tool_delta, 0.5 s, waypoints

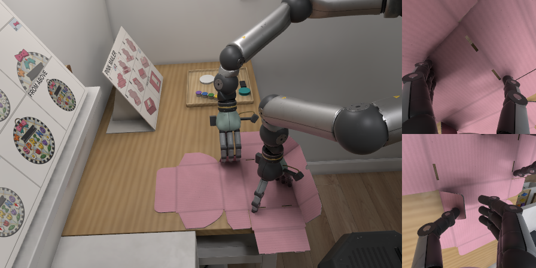R 45 821 974, 2 93 -37, 5 -37 -93, 35, tips 0 -27 145, 23 26 146, 0 26 146, -23 26 147. L 158 873 844, 0 100 1, -67 1 -74, 126, tips 0 77 144, 23 -75 146, 0 -75 146, -23 -75 146. Base. Camera 890, -4 60 80, 100 6 0

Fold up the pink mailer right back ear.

R502453481495500500499t500501500i500499500m500500500r500500500 L502500515499500500492t500495503i500506502m500503501r500501500 B500500500
